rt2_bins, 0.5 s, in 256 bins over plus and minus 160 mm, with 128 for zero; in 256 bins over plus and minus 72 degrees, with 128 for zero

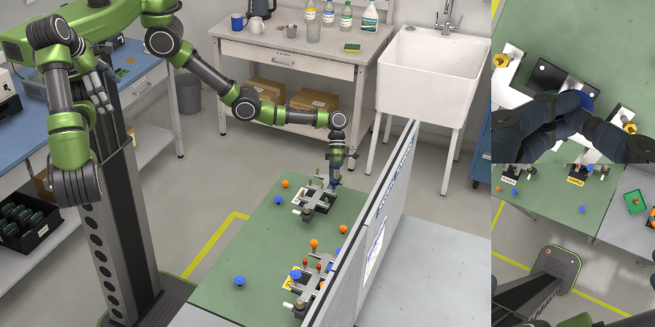R 231 -233 1605, 32 22 -92, 47 -88 -5, 126, tips 0 -75 146, 12 74 147, -12 74 147. L 651 412 986, 1 0 -100, 41 -91 0, 0, tips 0 1 142, 12 -3 144, -12 -2 144. Base. Camera 1125 -1134 2285, -39 70 -61, 88 47 -3

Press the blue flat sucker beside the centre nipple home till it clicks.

0 128 128 128 128 128 128 0 128 128 128 128 128 128 128 128 128 128 128 125 128 128 128 255 128 125 125 128 132 126 128 132 126 128 128 128
